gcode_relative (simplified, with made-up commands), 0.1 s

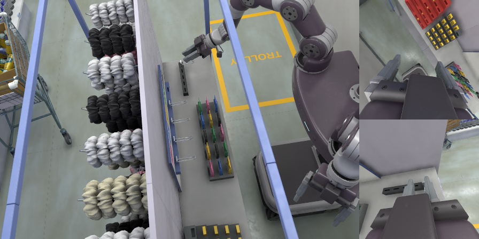R 533 -446 94, 87 2 -50, 1 -100 -1, 29. L 272 395 392, 28 27 -92, 71 -71 0, 94. Base. Camera 551 585 1246, 4 -51 -86, -99 12 -12

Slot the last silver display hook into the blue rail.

T1 G91 G1 X0.1 Y-4.0 Z-4.6 A0.0 B0.0 C0.0 S29.0
T2 G91 G1 X0.1 Y-0.3 Z0.1
